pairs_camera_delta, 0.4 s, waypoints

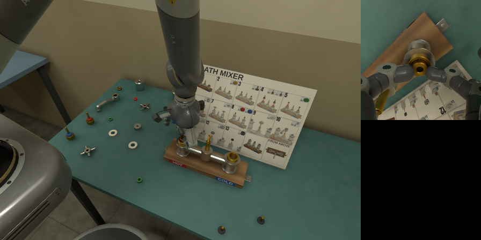R 12 63 731, -1 69 72, -37 -67 64, 16, tips 0 -22 158, 30 95 177, 0 17 160, -30 94 176. Camera 661, 1 -71 -70

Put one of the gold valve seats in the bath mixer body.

position x=+0 y=+1 z=+1 grip=-1 thumb thumb_x=+0 thumb_y=-1 thumb_z=+0 index index_x=+0 index_y=+0 index_z=+0 middle middle_x=+0 middle_y=+1 middle_z=+0 ring ring_x=+0 ring_y=+0 ring_z=+0
